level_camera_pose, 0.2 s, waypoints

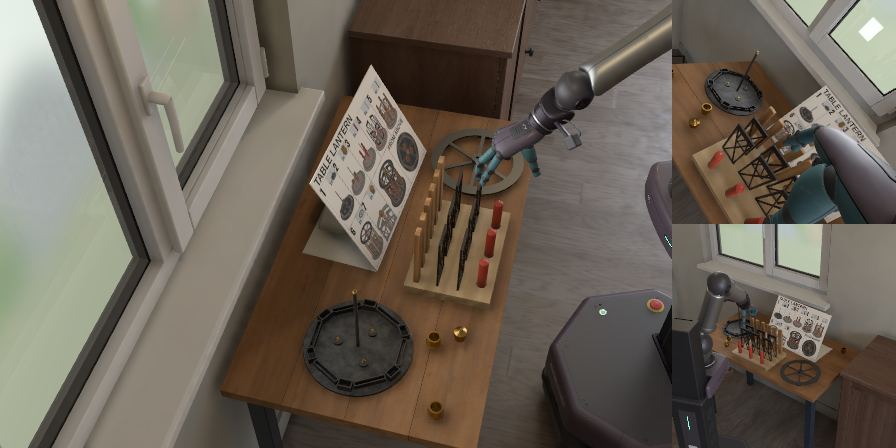R 296 1334 1235, 0 100 0, -99 0 -11, 96, tips 15 -12 123, 23 106 124, 6 106 125, -10 40 71, -21 38 66. Base. Camera 1631, -4 77 64, 100 5 0
R574834559500600500401500489096t500500500i500500500m500500500r500500500l500500500 B500500500

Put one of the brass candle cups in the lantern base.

R574833559r500500498l500502495
